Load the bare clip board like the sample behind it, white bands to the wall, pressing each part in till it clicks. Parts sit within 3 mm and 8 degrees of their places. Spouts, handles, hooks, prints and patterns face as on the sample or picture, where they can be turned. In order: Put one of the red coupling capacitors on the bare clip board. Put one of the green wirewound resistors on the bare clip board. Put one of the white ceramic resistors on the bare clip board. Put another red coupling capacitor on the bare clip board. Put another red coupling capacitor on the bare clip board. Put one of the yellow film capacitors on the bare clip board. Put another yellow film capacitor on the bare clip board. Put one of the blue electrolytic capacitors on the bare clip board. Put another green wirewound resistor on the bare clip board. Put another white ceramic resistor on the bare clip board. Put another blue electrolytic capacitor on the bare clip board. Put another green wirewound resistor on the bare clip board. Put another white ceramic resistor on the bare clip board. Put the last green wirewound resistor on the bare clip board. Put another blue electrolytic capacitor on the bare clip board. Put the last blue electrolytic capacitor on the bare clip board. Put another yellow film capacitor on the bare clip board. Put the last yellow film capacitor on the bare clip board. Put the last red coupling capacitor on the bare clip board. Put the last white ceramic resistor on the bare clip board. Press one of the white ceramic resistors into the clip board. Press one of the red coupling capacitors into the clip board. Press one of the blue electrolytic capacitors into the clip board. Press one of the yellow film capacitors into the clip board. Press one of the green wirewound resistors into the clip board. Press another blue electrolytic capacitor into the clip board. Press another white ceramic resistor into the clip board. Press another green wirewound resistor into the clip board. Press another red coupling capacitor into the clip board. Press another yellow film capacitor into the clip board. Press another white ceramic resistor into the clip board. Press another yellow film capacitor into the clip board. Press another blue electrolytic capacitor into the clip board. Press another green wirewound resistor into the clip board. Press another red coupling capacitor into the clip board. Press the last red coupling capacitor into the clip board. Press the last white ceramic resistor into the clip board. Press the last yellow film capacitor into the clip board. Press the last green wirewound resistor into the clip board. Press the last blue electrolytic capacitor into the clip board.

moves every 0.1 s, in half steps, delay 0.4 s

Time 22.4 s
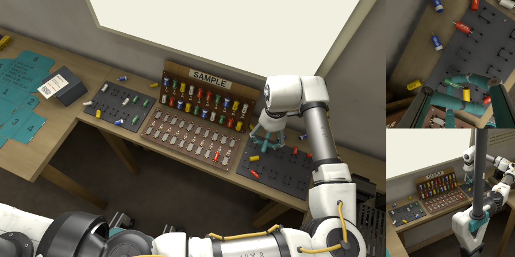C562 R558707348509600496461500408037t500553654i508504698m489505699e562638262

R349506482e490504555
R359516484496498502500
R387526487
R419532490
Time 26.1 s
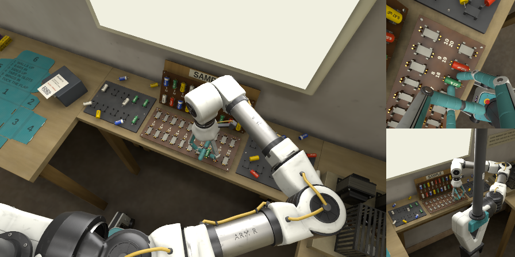C562 R509713342508600495451500413047t500553654i517510699m486508699e559642277

R496478500m506501501
R484466507m506502501
R466460522502500499500m501500500
R437460541
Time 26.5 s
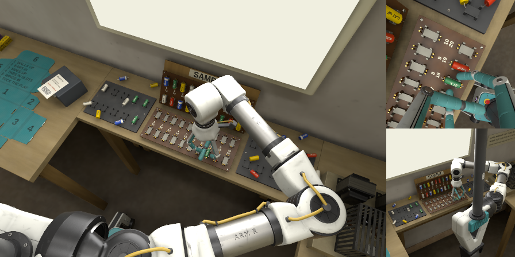C562 R509713342508600495451500413051t500553654i517510699m480509699e559642277

R411464560504500500500m497499500e464490597
R387470575505502502500m498500500e451490616
R375474584507502501500
R368480587507500501500
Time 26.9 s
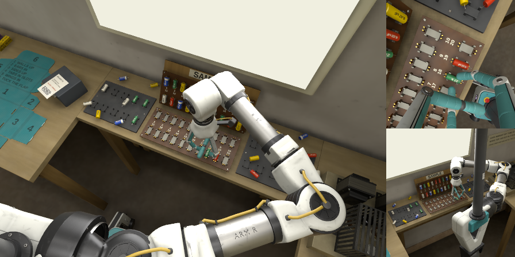C562 R508709343508600495451500413048t500553654i517510699m486511700e559641280

R365486591507500501500
R365490591508500503500
R365494591508502503500
R365496589510502502500
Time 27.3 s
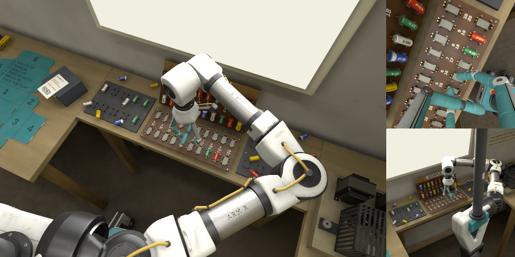C562 R494704353508600497450501413049t500553654i517510699m483510700e551639297

R365500589510500502500
R365504589510500502500
R366508588e385496582
R370514587508500503500
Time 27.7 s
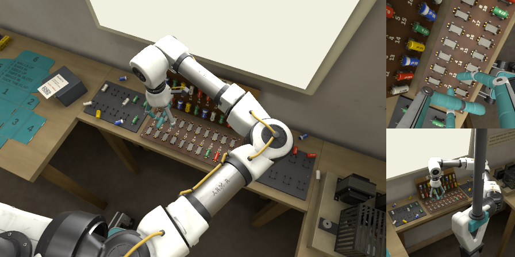C562 R470702370507600501450504414049t500553654i517510699m483510700e537639318

R378518581507500501500
R400524566507500501500
R425528549507500501500
R456522529
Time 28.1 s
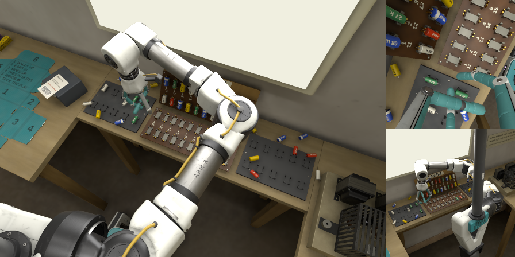C562 R449703384506600505450507414049t500553654i517510699m483510700e519639333

R477512512
hold
hold
hold
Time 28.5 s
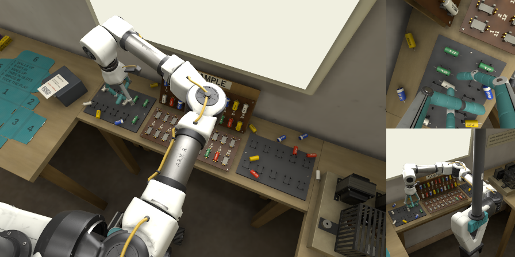C562 R432707396506600507449509414049t500553654i517510699m483510700e502640342

hold
R492508501
R485520507500498500500
R485528505
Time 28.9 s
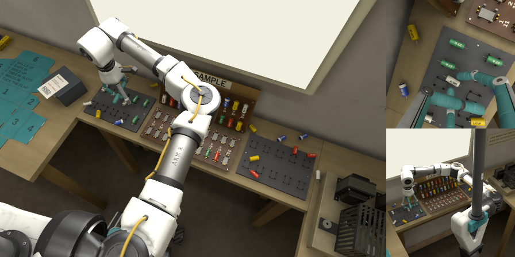C562 R429708398505599509449510414049t500553654i517510699m483510700e500641343

R490530502
R496524500
R497518499
R497512499
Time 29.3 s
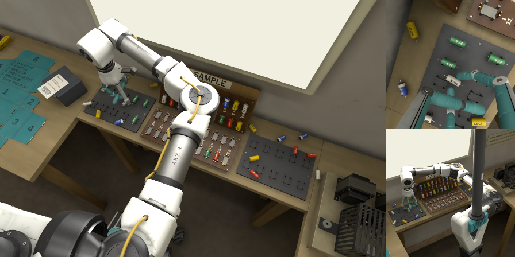C562 R428710399505599509450510414049t500553654i517510699m483510700e499641343

hold
hold
hold
hold
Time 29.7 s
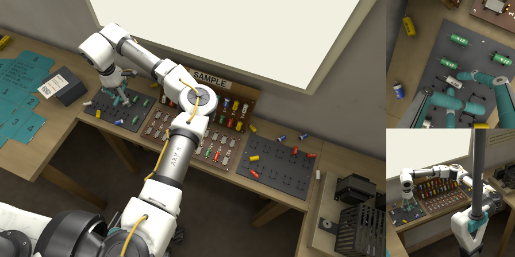C562 R428714399505599509450510414049t500553654i517510699m483510700e498644343

Ri494497501m506497500
hold
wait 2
Ri498499499m502499500
Ri497498498m503498499
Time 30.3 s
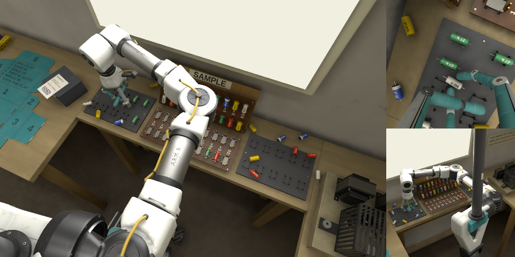C562 R428715399505599509450510414047t500553654i516509699m484509700e498644343

Ri496498498
Ri496499498m504498498
Rm505499498
Ri496501499
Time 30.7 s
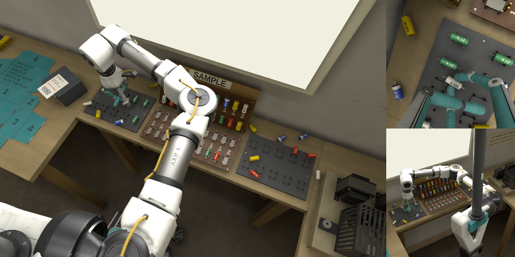C562 R427715399505599509450510414042t500553654i512507700m488507700e498644343

hold
hold
Ri496498501m504500501
Ri494497501m506500501
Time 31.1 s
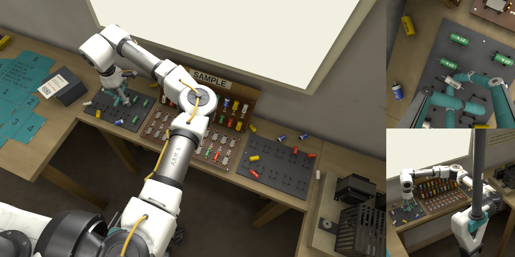C562 R428715399505599509450510414040t500553654i512506699m488505699e498644343

Ri492496501m508500501
Ri490495499m509500499
Ri488496496m511500496
Ri489497495m511500495
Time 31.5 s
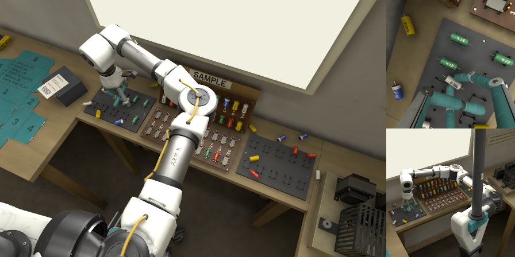C562 R428715399505599509450510414040t500553654i512507700m488506700e498644343

hold
hold
hold
R497492499
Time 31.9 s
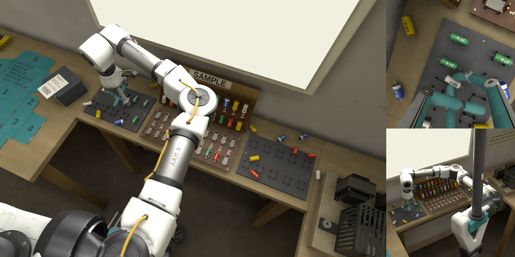C562 R427715399505599509450510414039t500553654i511504702m489505702e498644343

R497484499
R497474499
R500468496
R515464489
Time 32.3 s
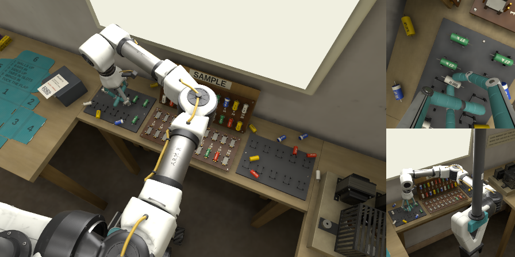C562 R428715399505599509450510414039t500553654i511504701m489506700e498644343

R536462482
R570462466
R601464452498498501500
R627470441
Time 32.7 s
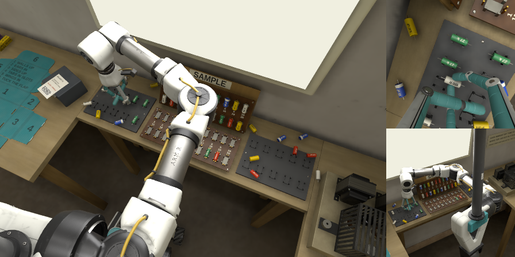C562 R428712399505599509450510414039t500553654i511503701m490507700e498643343

R640476435
R646482430497496499500
R648486429
R647488428497496499500
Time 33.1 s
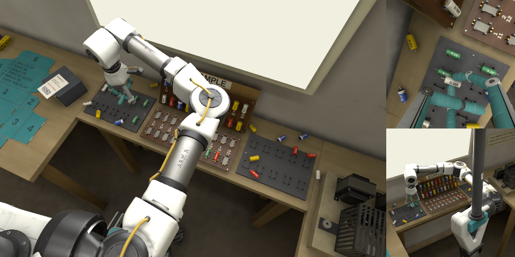C562 R434707396505599509450510414039t500553654i511503701m490507700e508640339

R648490429
R648494429497498499500
R648496429497498499500
R648498429498496501500
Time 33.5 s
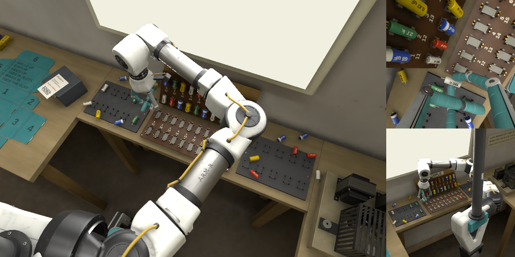C562 R460703385504600509452509413039t500553654i511503701m490507700e529640326

R648500429498496501500e574496362
R648504429
R648506429497498499500
R643510432497498499500
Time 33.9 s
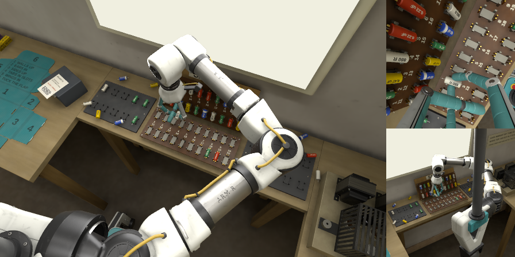C562 R484703374504600508453509412039t500553654i511503701m490507700e546640307

R635514435497498499500
R612520446497498499500
R584522458
R549518473
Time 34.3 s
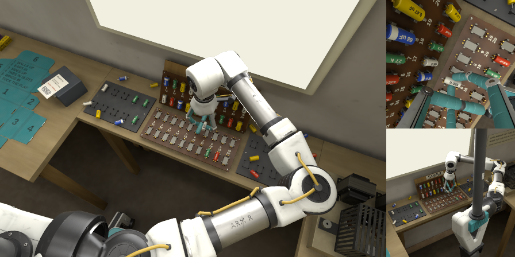C562 R509703363503600507455508411039t500553654i511503701m490507700e557640285

hold
R508502494
hold
hold
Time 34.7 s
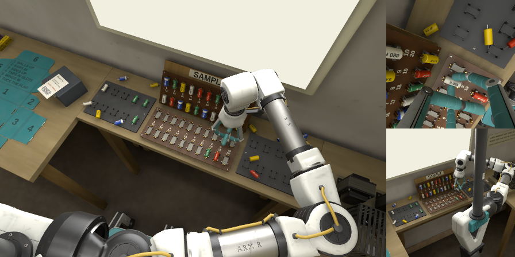C562 R528707354503600506456507411039t500553654i511503701m490507700e561640268

hold
R496498500500508500500
R496500500500518500500
R496504500500524500500
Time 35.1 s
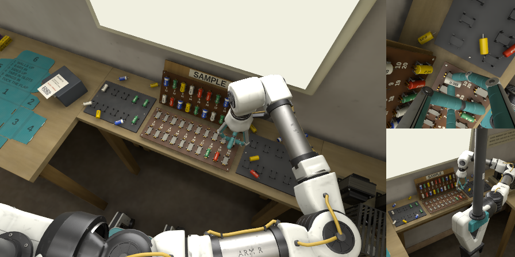C562 R532708352503600506456507411039t500553654i511503701m490507700e562640265

R497508499500526500500
R497512499500520500500
R497514499
R497512499
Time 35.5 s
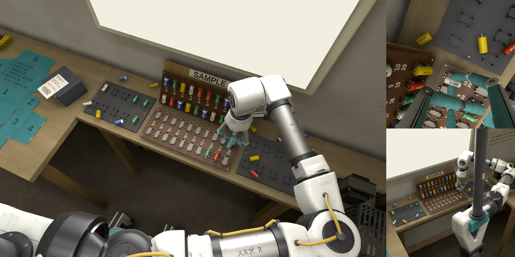C562 R532708352503600506451507413039t500553654i511503701m490507700e562640265

R497510499
hold
hold
hold
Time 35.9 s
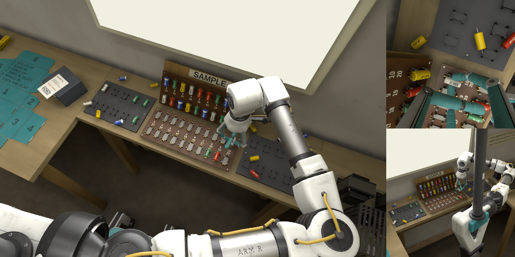C562 R532710352504600505443506418039t500553654i511503701m490507700e562641266

hold
Ri507504500m493504500
Ri513507500m487507500
Ri513507500m487507500
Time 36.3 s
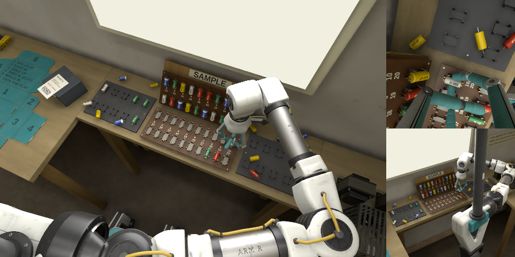C562 R532712352504600505442506419039t500553654i511503701m490507700e562641266

Ri505504500m495502500
Ri497500500m503498500
Ri494498500m509495500
Rm507497500
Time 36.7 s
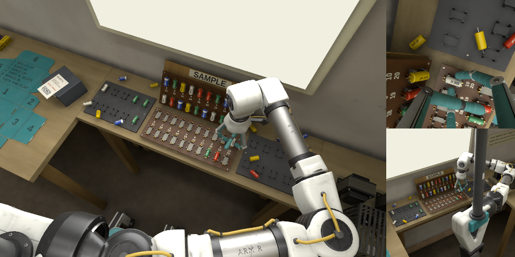C562 R532712352504600505442506419052t500553654i520508701m481512700e562641266

Ri497500499m502499500
Rm498501500
hold
hold
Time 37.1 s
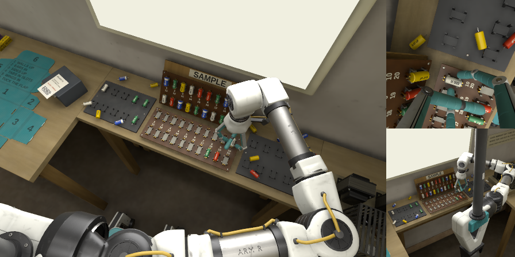C562 R532712352504600505442506419051t500553654i520510701m482511700e562641266

hold
R497488499i499501500
R501476497i499502499
R514462498500498500500i499501500
R535454495500494500500
R570452491498490501500i501499501
R604458487496486502500i501499500e504484461
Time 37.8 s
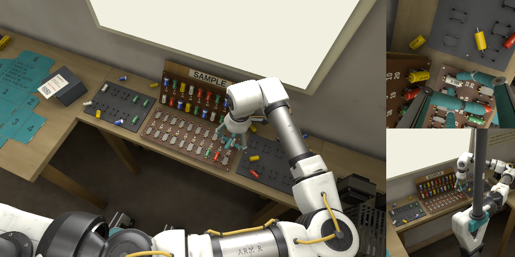C562 R532712352504600505442506419049t500553654i517509700m483510700e562641266

R632468482496482502500
R651478481496480502500
R659488479496478502500
R662496480495478502500
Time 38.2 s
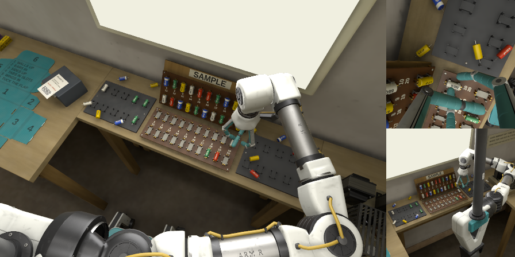C562 R539705352503600505445506417049t500553654i517510700m483510700e562640264

R657508478495478502500
R646520479496480500500
R617532483497484499500
R584536487499488498500
